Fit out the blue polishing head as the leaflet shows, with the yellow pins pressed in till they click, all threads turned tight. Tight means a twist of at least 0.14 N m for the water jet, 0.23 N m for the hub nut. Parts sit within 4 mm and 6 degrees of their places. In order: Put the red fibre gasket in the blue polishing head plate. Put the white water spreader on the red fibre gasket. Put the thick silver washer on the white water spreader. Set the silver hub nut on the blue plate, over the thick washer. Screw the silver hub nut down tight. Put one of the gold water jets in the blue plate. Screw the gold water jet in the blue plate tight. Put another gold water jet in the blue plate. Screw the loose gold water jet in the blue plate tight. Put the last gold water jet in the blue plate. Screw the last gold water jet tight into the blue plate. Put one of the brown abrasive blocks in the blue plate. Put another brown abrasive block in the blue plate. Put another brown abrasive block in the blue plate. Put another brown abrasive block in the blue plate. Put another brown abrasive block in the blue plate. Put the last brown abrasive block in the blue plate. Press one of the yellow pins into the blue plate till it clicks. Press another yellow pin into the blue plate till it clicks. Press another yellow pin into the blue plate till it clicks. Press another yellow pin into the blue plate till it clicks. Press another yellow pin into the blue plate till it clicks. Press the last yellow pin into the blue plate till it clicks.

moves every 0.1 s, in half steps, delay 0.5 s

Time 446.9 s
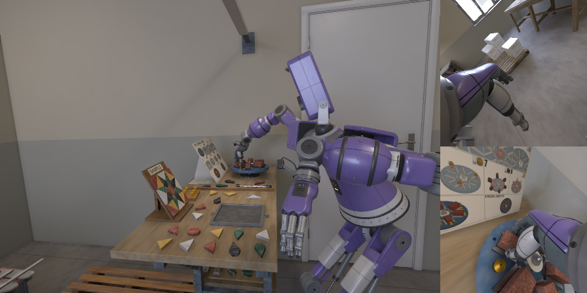C508 R527593694500600500468500595027t516524624i525567625m507567625r490543556e592509636 L541576400500600500553500585096t515512623i521394624m504394625r487393622e623538391

hold
R504500501t501517496i498492498m499492497
R506500502t500506499i499497499m500497499
Rt500499500i500501500m500501500
R504496501t500499500m500501500
R504474501t499498500i500501500m500502500
R503452500500502500500t499498500i500502500m500502500
R500446500t499495500i500506500m500506500r500499501
R498456499t500494500i500508500m500508500r500499505
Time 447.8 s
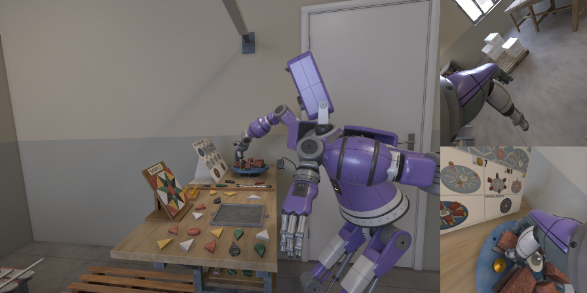C508 R527593694500600500468500595030t516523625i524568625m507568625r490543556e592509636 L541576399500600500553500585096t515512623i521394624m504394625r487393622e623538391

R498474499t500496500m500506500r500497507
Rr500498507
R500500500r500499505
Ri499500500
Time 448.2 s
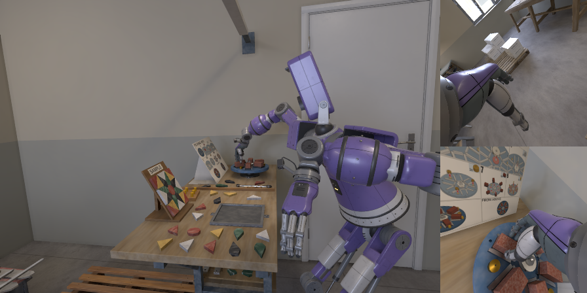C508 R528585694500600501469499595036t516520625i524571625m507572626r490543556e594505634 L541576400500600500553500585096t515512623i521394624m504394625r487393622e623538391

hold
Rt500497500i499504501m499495498
Rt499489501i497514501m498480487
Rt500479500i495522500m499472471
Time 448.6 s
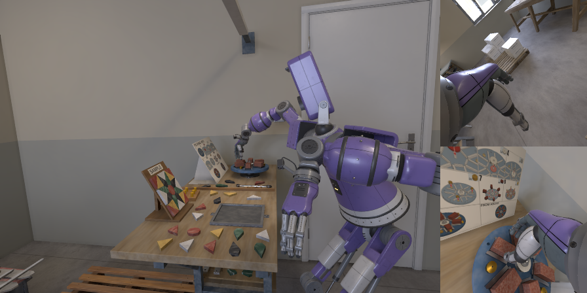C508 R528582694500600500469500595046t516516625i524577625m507577626r490540564e594504634 L541576400500600500553500585096t515512623i521394624m504394625r487393622e623538391

Rt500477498i494522497m500474459
Rt500483498i494513497m502488466
Ri497505498m500498483
Rm500500492
hold
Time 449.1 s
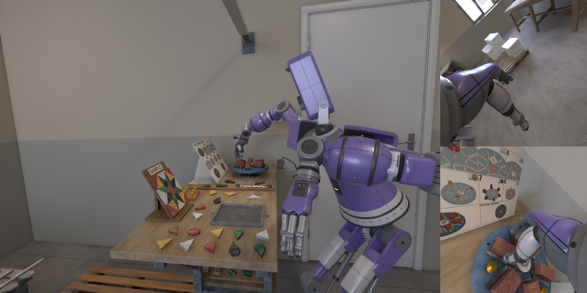C508 R528582694500600500469500595051t515509625i522588627m505562616r490540565e594504634 L541576400500600500553500585096t515512623i521394624m504394625r487393622e623538391

R498500496500498500500t500507502i500497501
R487500474500492500500t500512502i500491501
R473498444500486500500t500514501i499488501
R458498414500478500500i499488500
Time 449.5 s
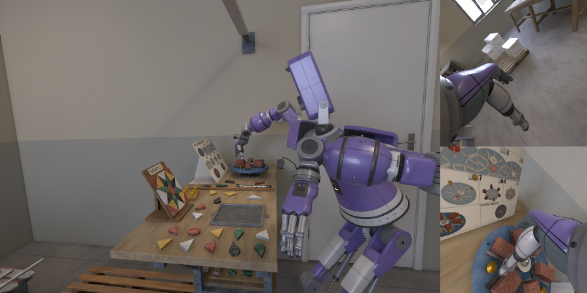C508 R528582694500600500469500595072t515487623i515604624m506545577r490540565e594504634 L541576400500600500553500585096t515512623i521394624m504394625r487393622e623538391

R448500393500472500500i500488500
R445502383500468500500t500501498i500488500
R444504382498468499500t500502498i500488500e482484487
R444510385498468499500t500508500i500488500
